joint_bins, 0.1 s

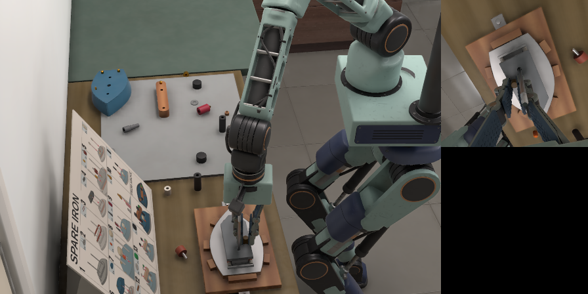R joints -34 42 26 95 -24 48 -17, 352 417 847, 0 0 -100, 100 -5 0, 11. Torso joints 321. Base. Camera 419 1418 1988, -1 -75 -66, -100 1 1

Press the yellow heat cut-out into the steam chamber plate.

128 128 128 128 128 128 128 39 128 128 128 128
